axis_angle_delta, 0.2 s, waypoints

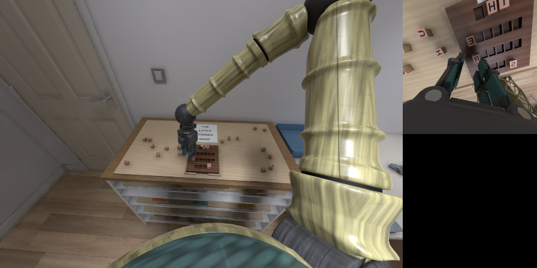R 579 -147 91, -1 0 -100, -87 -49 1, 30. Head -22 41. Camera 128 -32 621, 70 -28 -66, -37 -93 0

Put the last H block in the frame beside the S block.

position: 3.0 2.5 -0.2; rotation: 0.02 -0.01 1.00 22.0
head: 0.2 0.0
